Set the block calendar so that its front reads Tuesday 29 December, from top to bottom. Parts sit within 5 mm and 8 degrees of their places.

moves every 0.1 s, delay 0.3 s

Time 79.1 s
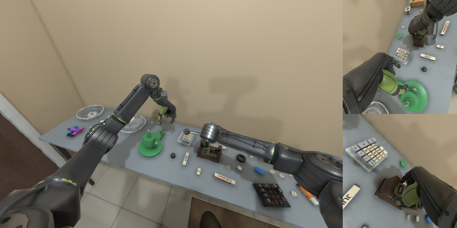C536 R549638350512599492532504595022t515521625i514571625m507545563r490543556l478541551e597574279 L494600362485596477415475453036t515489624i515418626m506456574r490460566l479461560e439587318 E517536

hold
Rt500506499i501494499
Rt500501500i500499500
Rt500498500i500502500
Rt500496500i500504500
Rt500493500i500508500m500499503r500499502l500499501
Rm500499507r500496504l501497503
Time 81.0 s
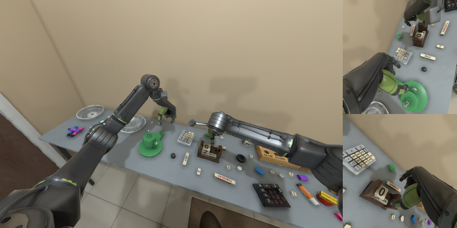C536 R558622352518598496529499596042t515508625i515586625m507543574r490540566l478540558e602566278 L494601362485596477415475453036t515489624i515418626m506456574r490460566l479461560e439587318 E517536

R556515511507494490500
R556517511507494490500e507507492
R552518511506495491500e501507498
R546519509505496492500e499510499
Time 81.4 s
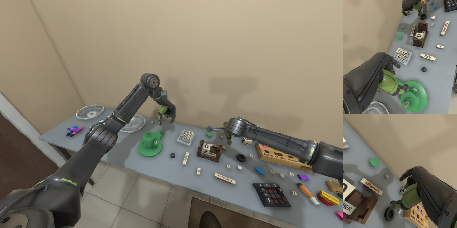C536 R583626359533594507520486597044t515506625i515587625m507543574r490540566l479540559e611566271 L494599362485596477415475453036t515489624i515418626m506456574r490460566l479461560e439587318 E517536

R536522507504497495500e495512504
R524523506
R513518504501500499500
R504509500
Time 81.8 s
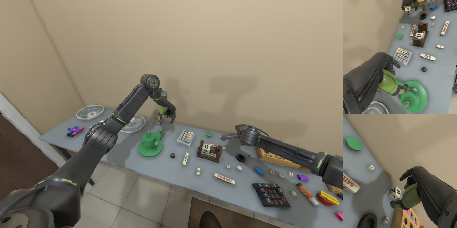C536 R604634364544588517510477597044t515506625i515587625m507543574r490540566l479540559e615570265 L494600362485596477415475453036t515489624i515418626m506456574r490460566l479461560e438587318 E517536

hold
hold
hold
R509503504500499500500
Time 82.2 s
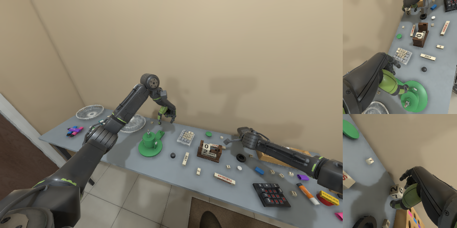C536 R609640365545588518509476597044t515506625i515587625m507543574r490540566l479540559e615574265 L494600362485596477415475453036t515489624i515418626m506456574r490460566l479461560e438587318 E517536

R517506509t500504500i500495500
R518510510500499501500
R515512508i500495500
R511513504501499500500t500503500i500497500
